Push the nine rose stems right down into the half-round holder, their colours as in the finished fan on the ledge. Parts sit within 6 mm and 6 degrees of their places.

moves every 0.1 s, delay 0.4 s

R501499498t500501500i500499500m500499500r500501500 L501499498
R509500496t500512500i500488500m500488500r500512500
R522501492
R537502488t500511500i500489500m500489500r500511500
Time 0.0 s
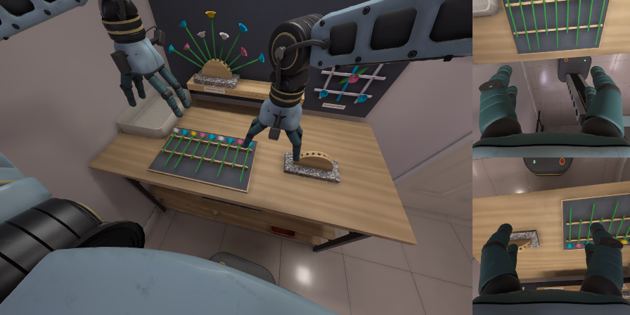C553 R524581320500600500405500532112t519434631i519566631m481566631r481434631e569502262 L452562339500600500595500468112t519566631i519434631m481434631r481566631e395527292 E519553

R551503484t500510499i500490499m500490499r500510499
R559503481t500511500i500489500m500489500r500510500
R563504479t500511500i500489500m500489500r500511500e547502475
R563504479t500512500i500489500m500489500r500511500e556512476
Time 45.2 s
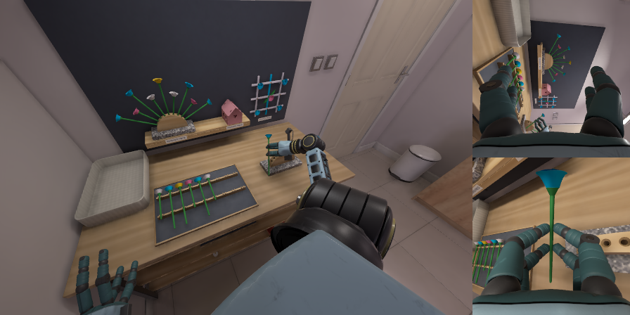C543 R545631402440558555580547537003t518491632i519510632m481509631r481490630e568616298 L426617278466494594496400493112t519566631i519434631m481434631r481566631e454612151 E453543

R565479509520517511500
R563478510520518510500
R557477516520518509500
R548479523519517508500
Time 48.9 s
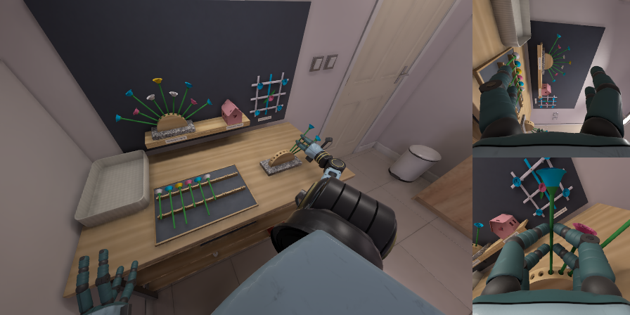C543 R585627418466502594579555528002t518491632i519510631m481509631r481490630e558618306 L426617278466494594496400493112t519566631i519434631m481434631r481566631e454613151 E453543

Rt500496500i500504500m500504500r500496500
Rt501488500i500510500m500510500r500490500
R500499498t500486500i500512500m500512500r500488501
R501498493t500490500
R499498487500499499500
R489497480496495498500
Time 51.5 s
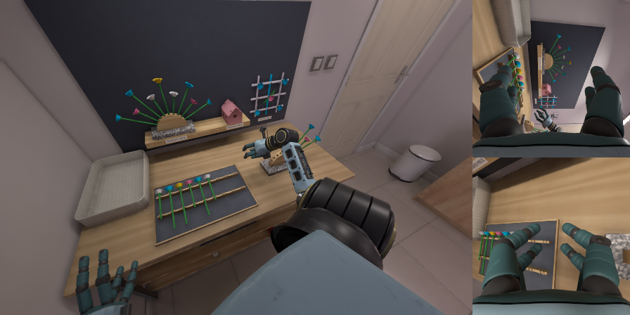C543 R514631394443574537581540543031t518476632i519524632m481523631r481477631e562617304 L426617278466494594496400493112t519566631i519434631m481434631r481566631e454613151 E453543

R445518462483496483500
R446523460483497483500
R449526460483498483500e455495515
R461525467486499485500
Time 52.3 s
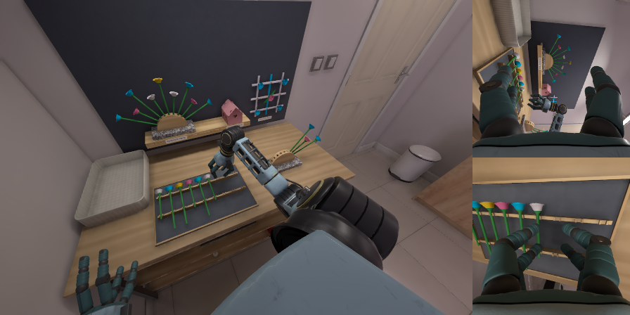C543 R479642373472596502588525541031t518476632i519524632m481523631r481477631e544613318 L426617278466494594496400493112t519566631i519434631m481434631r481566631e454613151 E453543

hold
R500500499500500500500
hold
hold
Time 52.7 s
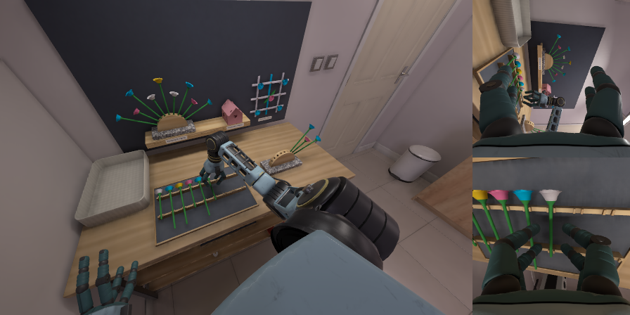C543 R473648367482598493590520539031t518476632i519524632m481523631r481477631e537613320 L426617278466494594496400493112t519566631i519434631m481434631r481566631e454612150 E453543

hold
hold
R502499500
hold
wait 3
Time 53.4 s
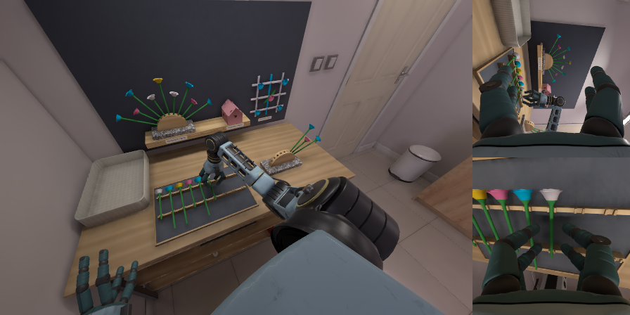C543 R473648366482598492590520539031t518476632i519524632m481523631r481477631e536613320 L426617278466494594496400493112t519566631i519434631m481434631r481566631e454612151 E453543

R499509498t500506500i500494500m500495500r500506500
R498517497
R496523496t500506500i500493500m500495500r500506500
R496523496t500506500i500493500m500495500r500506500
R497517497t500506500i500493500m500495500r500506500
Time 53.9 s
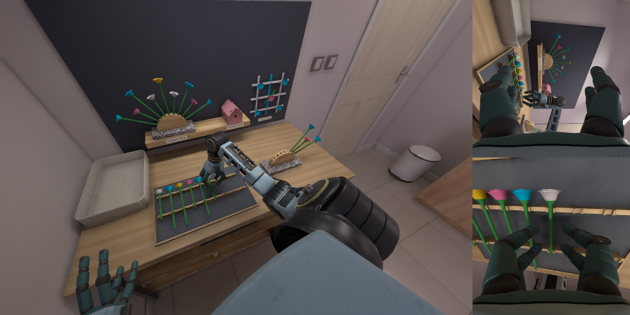C543 R473648367482598492590520539031t518476632i519524632m481523631r481477631e537613320 L426617278466494594496400493112t519566631i519434631m481434631r481566631e454612150 E453543

R499511498t500506500i500493500m500495500r500506500
Rt500506500i500493500m500495500r500506500
R500502499t500506500i500493500m500495500r500506500
Ri500493500m500495500r500506500
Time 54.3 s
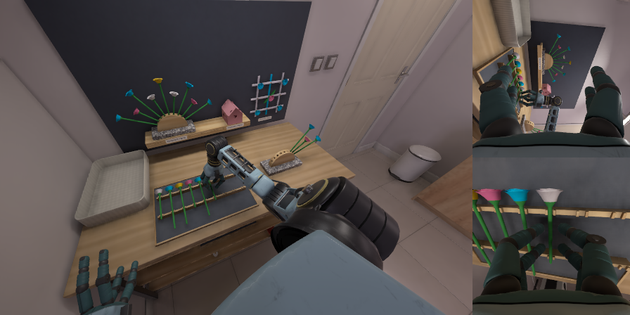C543 R472654366482598492590520539017t518483632i519517632m481518631r481483631e536614318 L426617278466494594496400493112t519566631i519434631m481434631r481566631e454612151 E453543

R500499499t500501499i500499499m500495500r500501499
R501493499t500502499i500496498m500499500r500503499
R502485500t500505498i500492496m500497498r500506497
R507475504503500501500i500492497r500506498
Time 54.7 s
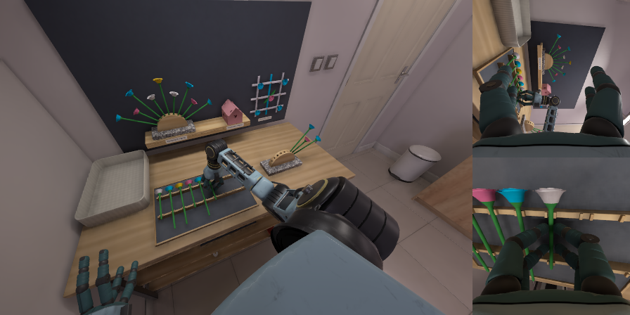C543 R471657366482598492590520539004t518490632i519510632m481512631r481489632e536614318 L426617278466494594496400493112t519566631i519434631m481434631r481566631e454612151 E453543

R514469510506499503500m500496498
R525466519512499507500r500504499
R534467526516499510500
R542469532520500512500
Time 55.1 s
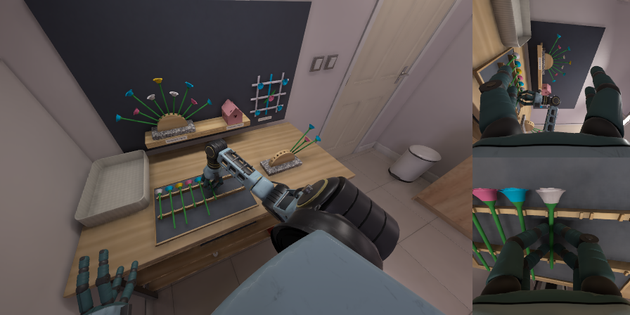C543 R472655366482598492590520539003t518491632i519510632m481511632r481491632e536614318 L426617278466494594496400493112t519566631i519434631m481434631r481566631e454612150 E453543

R547471534522501512500
R550474535522502512500
R552476535522503513500e545500478
R554477534523505513500
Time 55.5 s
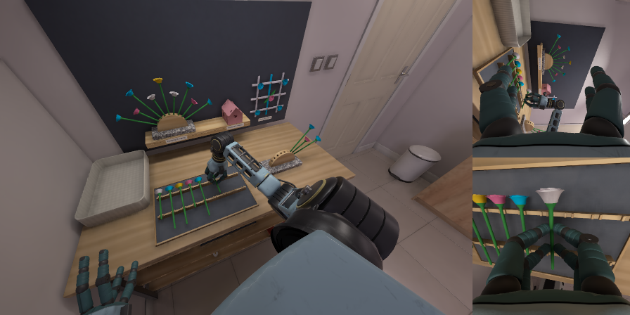C543 R477646371476597501589521541002t518491632i519510632m481511631r481492631e543614318 L426617278466494594496400493112t519566631i519434631m481434631r481566631e454612151 E453543

R556478533523506513500
R557479532523508512500
R559481530522509512500
R560482529522510511500
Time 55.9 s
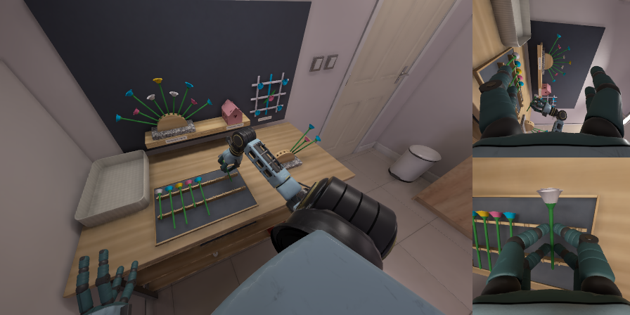C543 R491638382464591523586523545002t518492632i519510632m481511631r481492631e556614313 L426617278466494594496400493112t519566631i519434631m481434631r481566631e454612151 E453543

R561483527521511511500
R562484525521512511500
R562485523521513510500
R562486520521514510500
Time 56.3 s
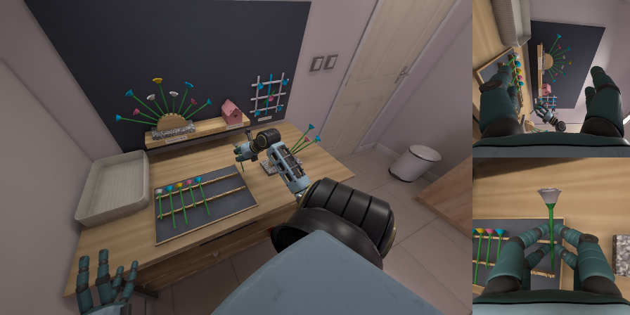C543 R507631393454577545586525544002t518492632i519509632m481511631r481492631e565615304 L426617278466494594496400493112t519566631i519434631m481434631r481566631e454613151 E453543

R561487518521515509500
R561488516520516508500
R561489514520517507500e496505481
R561490512520517507500
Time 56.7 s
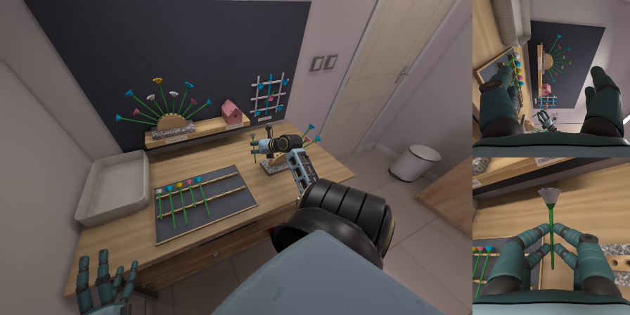C543 R525626401452559565588527540001t518492632i519509632m481511631r481492631e568617295 L426617278466494594496400493112t519566631i519434631m481434631r481566631e454612151 E453543

R560491509520517506500
R558492507519518505500
R556494506518518504500
R550497505516516503500
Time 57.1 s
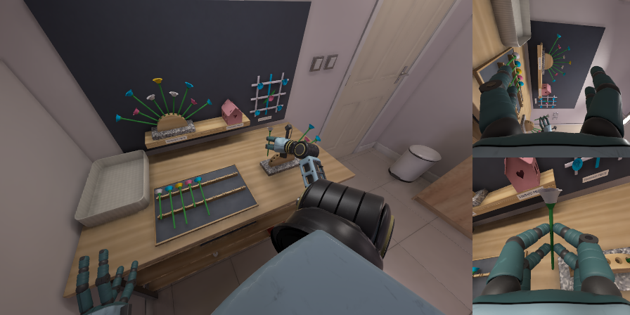C543 R544621408459540582591527532001t518492632i519509632m481511631r481492631e567619288 L426617278466494594496400493112t519566631i519434631m481434631r481566631e454613151 E453543

R543500505514514502500
R532504506
R521505506
R511504505502503500500
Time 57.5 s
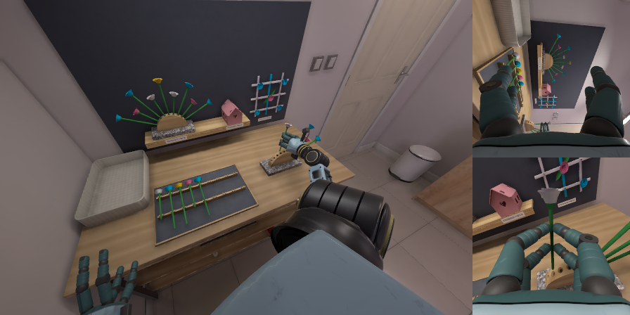C543 R562618411473520594594527521001t518492632i519509632m481511631r481492631e566620284 L426617278466494594496400493112t519566631i519434631m481434631r481566631e454613151 E453543

hold
hold
hold
hold
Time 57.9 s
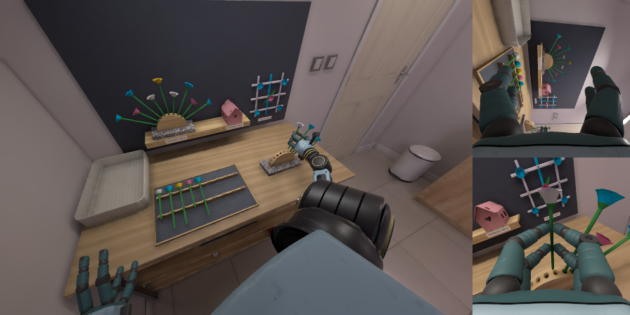C543 R574619413484508598595527514001t518492632i519509632m481511631r481492631e565620285 L426617278466494594496400493112t519566631i519434631m481434631r481566631e454613151 E453543

hold
hold
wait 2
R499499499
hold
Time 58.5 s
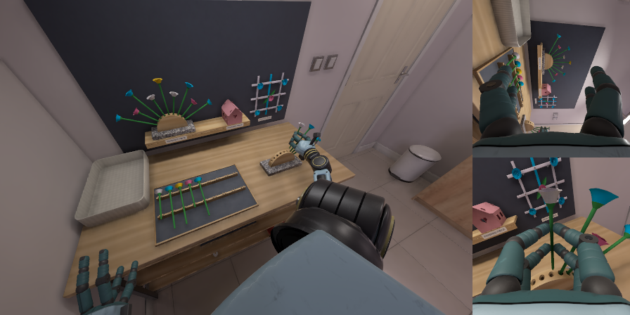C543 R575619414485508599596527513001t518492632i519509632m481511631r481492631e565620285 L426617278466494594496400493112t519566631i519434631m481434631r481566631e454613151 E453543

hold
R497505498501500502500
R495511498501500503500
R494516497
R494519497
R494521497500500502500
R494524497499500502500
R495524496499500503500
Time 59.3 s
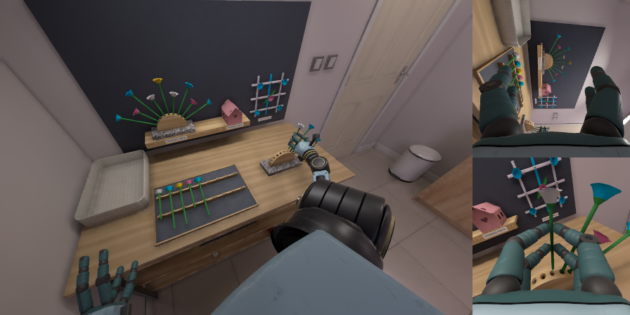C543 R574621413485507599595528513001t518492632i519509632m481511631r481492631e564621285 L426617278466494594496400493112t519566631i519434631m481434631r481566631e454613151 E453543

R496522497499500503500
R497515497
R498509498
hold
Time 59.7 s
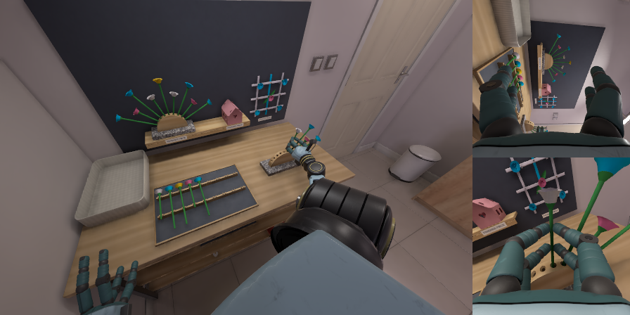C543 R573628413485507599594530513001t518492632i519509632m481511631r481492631e560622285 L426617278466494594496400493112t519566631i519434631m481434631r481566631e454613151 E453543

hold
hold
hold
R500500500499500500500t500502499i500497499m500498499r500502499
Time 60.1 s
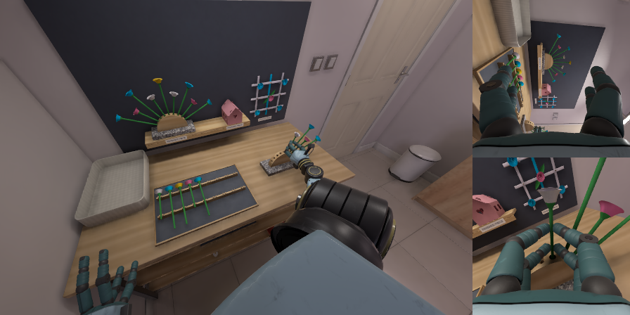C543 R572632412485507599594532512001t518492632i519509632m481511631r481492631e557623285 L426617278466494594496400493112t519566631i519434631m481434631r481566631e454613151 E453543

R500499500t499500500i500501500m500501500r500501500
Rt500498500i500502500m500502500r500498500
Rt500496500i500504500m500504500r500495500
Rt500489500i500510499m500510500r500488500
R500498499t500486500i500513499m500513500r500485500
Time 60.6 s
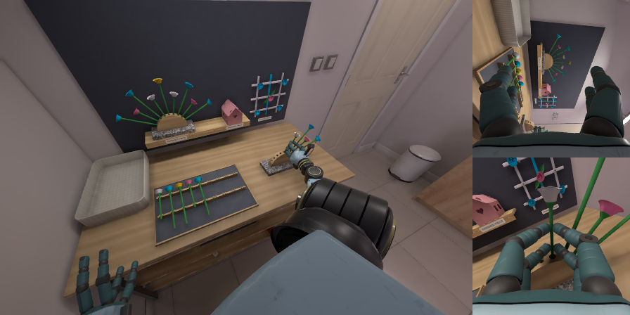C543 R572632412485507599594533512002t518491632i519510632m481511631r481492631e557623286 L426617278466494594496400493112t519566631i519434631m481434631r481566631e454613151 E453543

R500498493m500509500r500489500
R498498486499499501500t500495499i500506499
R488500476496494502500
R475501468492488502500
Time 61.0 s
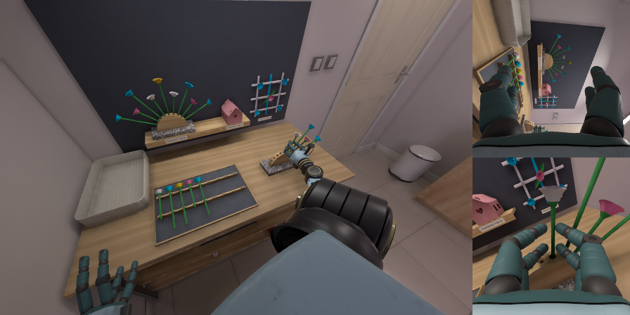C543 R572632412485508599594533512015t518484632i519516632m481517631r481485632e557623285 L426617278466494594496400493112t519566631i519434631m481434631r481566631e454613151 E453543

R459503466489482502500
R446504469487479501500
R436506474485477500500
R431507478484477498500
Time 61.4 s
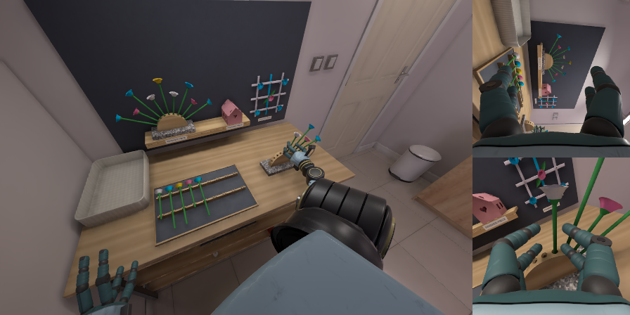C543 R570632408482509598593534514031t518477631i519524631m481524631r481477632e558623282 L426617278466494594496400493112t519566631i519434631m481434631r481566631e454613151 E453543

R428507481483478496500
R427508482482479494500i500499500
R426507483482480492500
R426507482482481490500
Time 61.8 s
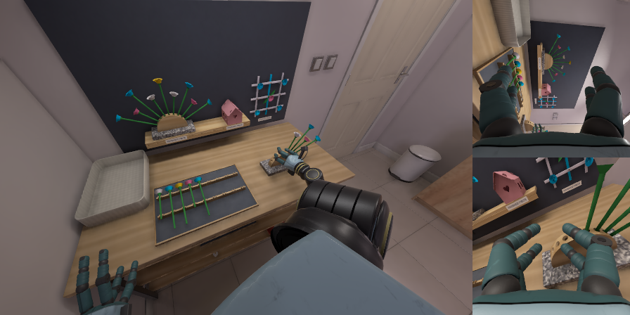C543 R554634399463522590589537528031t518477631i519524631m481524631r481477632e563621274 L426617278466494594496400492112t519566631i519434631m481434631r481566631e454613151 E453543

R426506482482482488500
R427505481482484486500
R428504480481486485500
R430504479481487483500
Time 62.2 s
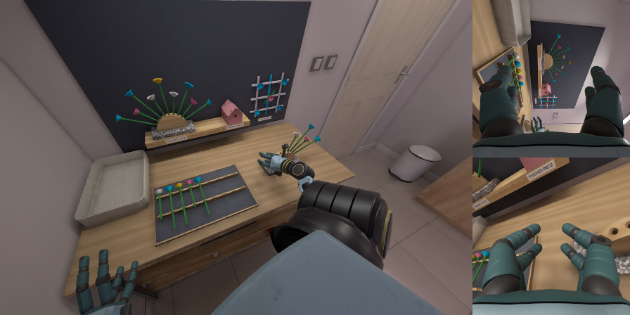C543 R532637394447539575584538539030t518477631i519523631m481524631r481477632e568619276 L426617278466494594496400493112t519566631i519434631m481434631r481566631e454613151 E453543

R433503478481489483500e485498549
R436503478481491482500
R440502477481493482500
R442503476480494482500
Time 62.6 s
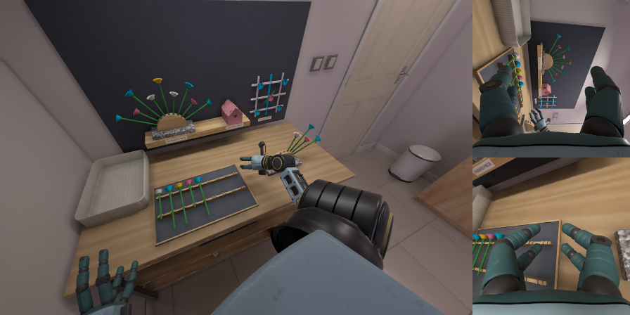C543 R510639388443560556582535546030t518477631i519523631m481524631r481477632e567619284 L426617278466494594496400493112t519566631i519434631m481434631r481566631e454613151 E453543

R445503475480496482500
R446503473480497482500
R449503472480498482500
R451504470480499482500
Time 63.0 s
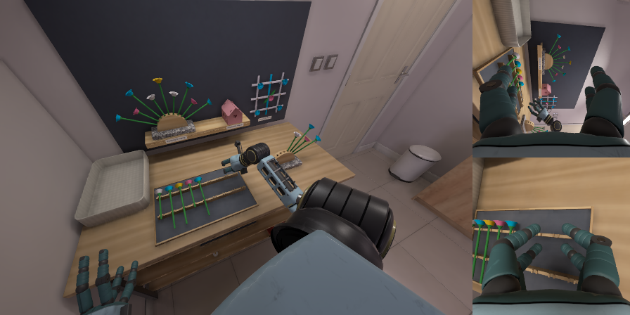C543 R490641380451579537583529547030t518477631i519523631m481524631r481477632e561619298 L426617278466494594496400493112t519566631i519434631m481434631r481566631e454613151 E453543

R455507469479500482500
R460510470480501482500
R470511476483501486500
R481510483488501490500
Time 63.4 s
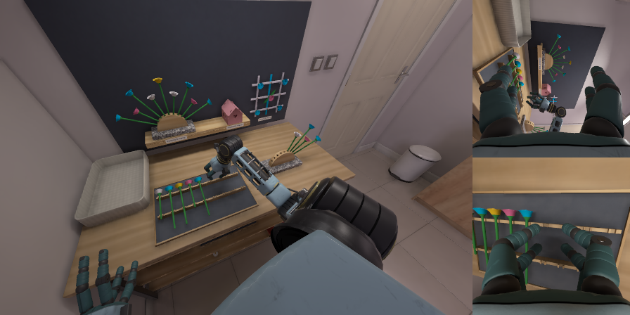C543 R474643372467593518587523544030t518477631i519523631m481524631r481477632e548617311 L426617278466494594496400493112t519566631i519434631m481434631r481566631e454613151 E453543

R490507491
hold
R499501498499500499500
hold
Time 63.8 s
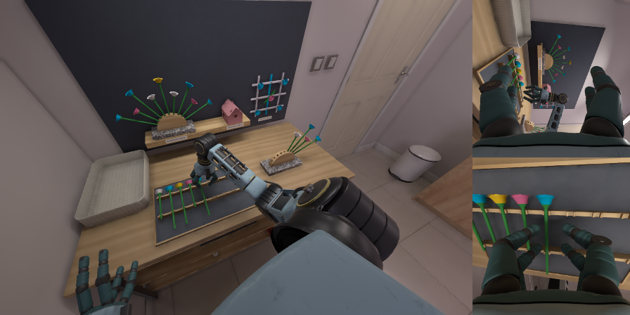C543 R463646363484599498590516540030t518477631i519523631m481524631r481477632e531614318 L426617278466494594496400493112t519566631i519434631m481434631r481566631e455612151 E453543

hold
hold
R501500499
hold
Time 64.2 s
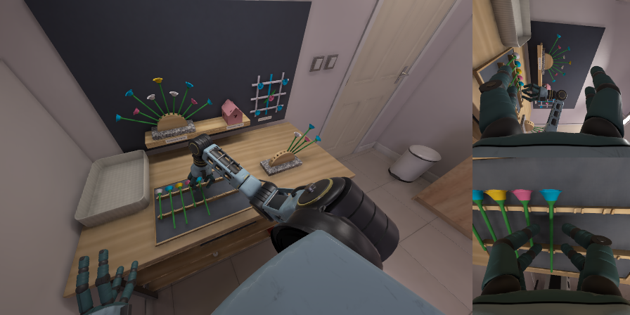C543 R461648362487599494591514539030t518477631i519523631m481524631r481477632e526613318 L426617278466494594496400493112t519566631i519434631m481434631r481566631e454612150 E453543

hold
hold
hold
R501500500
R502500500
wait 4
R501508493t500504500i500496500m500495500r500506499
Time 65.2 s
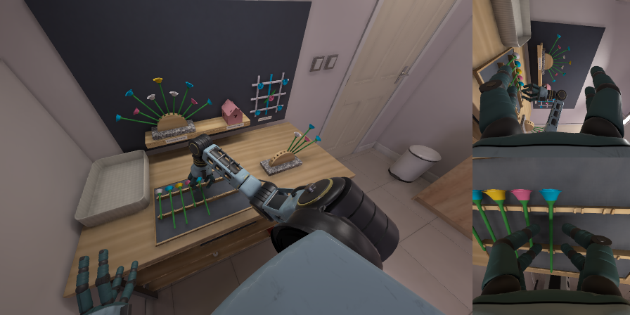C543 R462648362487599494591514539030t518477631i519523631m481524631r481477632e526613318 L426617278466494594496400493112t519566631i519434631m481434631r481566631e454612151 E453543

R502517487
R502523485t500504500i500496500m500495500r500506500
R502523487t500504500i500496500m500495500r500505500
R501517492t500504500i500496500m500495500r500505500
R500511496t500504500i500496500m500495500r500505500
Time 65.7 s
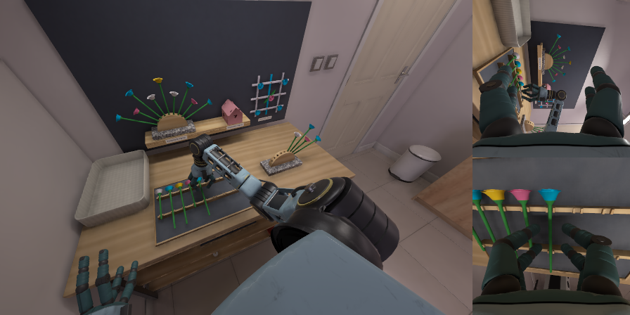C543 R462648362487599494591514539029t518477631i519523631m481523631r481477632e527613318 L426617278466494594496400493112t519566631i519434631m481434631r481566631e454612151 E453543

R500505498t500504500i500496500m500495500r500505500
Rt500504500i500496500m500495500r500505500
Rt500504500i500496500m500495500r500505500
R501498499t500504500i500496500m500495500r500505500
